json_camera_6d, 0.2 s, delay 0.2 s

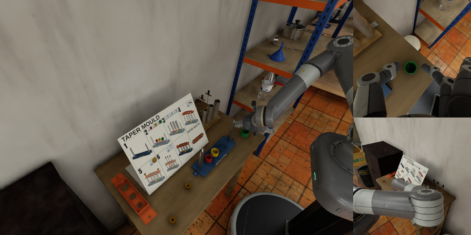R 389 46 1015, 11 18 98, 99 1 -11, 53, tips 0 -42 176, 30 123 159, 0 34 177, -30 121 161. Base. Camera 822, -1 -72 -69
{"arm": {"position": [0.389, 0.046, 1.015], "rotation": [0.026, -0.983, 0.180, 0.994, 0.005, -0.111], "gripper": 0.053, "thumb": [0.000, -0.042, 0.176], "index": [0.030, 0.123, 0.159], "middle": [0.000, 0.034, 0.177], "ring": [-0.030, 0.121, 0.161]}, "base": [0.000, 0.000, 0.000]}

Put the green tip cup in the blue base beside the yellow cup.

{"arm": {"position": [0.389, 0.053, 1.022], "rotation": [0.021, -0.984, 0.177, 0.994, 0.001, -0.111], "gripper": 0.053, "thumb": [0.000, -0.038, 0.176], "index": [0.030, 0.125, 0.157], "middle": [0.000, 0.036, 0.178], "ring": [-0.030, 0.125, 0.156]}, "base": [0.000, 0.000, 0.000]}
